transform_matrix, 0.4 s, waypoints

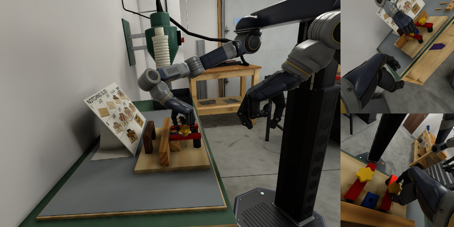R 522 -56 119, -1 1 -100, -88 47 1, 22, tips 15 20 124, 15 72 126, 6 43 74, -10 40 66, -21 39 59. L 424 222 215, 0 0 -100, -77 64 0, 38, tips 15 -20 124, 24 -73 125, 7 -73 125, -10 -40 66, -21 -39 60. Base. Camera 775 545 417, -30 -90 -33, -93 35 -11
right matrix: -0.473 -0.881 -0.006 0.522 -0.881 0.473 0.008 -0.056 -0.005 0.009 -1.000 0.119; gripper: 0.022; thumb: 0.015 0.020 0.124; index: 0.015 0.072 0.126; middle: 0.006 0.043 0.074; ring: -0.010 0.040 0.066; little: -0.021 0.039 0.059
left matrix: -0.644 -0.765 0.004 0.424 -0.765 0.644 0.000 0.222 -0.002 -0.003 -1.000 0.215; gripper: 0.038; thumb: 0.015 -0.020 0.124; index: 0.024 -0.073 0.125; middle: 0.007 -0.073 0.125; ring: -0.010 -0.040 0.066; little: -0.021 -0.039 0.060
base: 0.000 0.000 0.000

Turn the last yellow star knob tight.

right matrix: -0.534 -0.845 0.001 0.522 -0.845 0.534 -0.005 -0.057 0.004 -0.003 -1.000 0.117; gripper: 0.005; thumb: 0.016 0.036 0.121; index: 0.017 0.055 0.122; middle: 0.006 0.043 0.071; ring: -0.010 0.040 0.063; little: -0.021 0.039 0.056
left matrix: -0.644 -0.765 0.004 0.423 -0.765 0.644 0.001 0.221 -0.003 -0.002 -1.000 0.215; gripper: 0.039; little: -0.021 -0.039 0.059
